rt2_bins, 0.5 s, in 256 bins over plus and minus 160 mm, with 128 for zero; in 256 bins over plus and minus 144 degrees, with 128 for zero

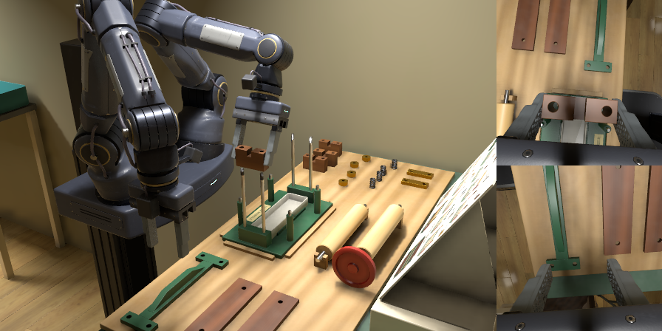R 417 -396 169, 0 0 -100, 100 0 0, 61. L 429 -124 235, 0 -45 -89, -100 0 0, 70. Base. Camera 995 -989 691, -50 76 -42, 84 54 -5

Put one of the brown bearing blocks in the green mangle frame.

0 128 128 128 128 128 128 114 127 128 121 128 128 128 124 128 128 128
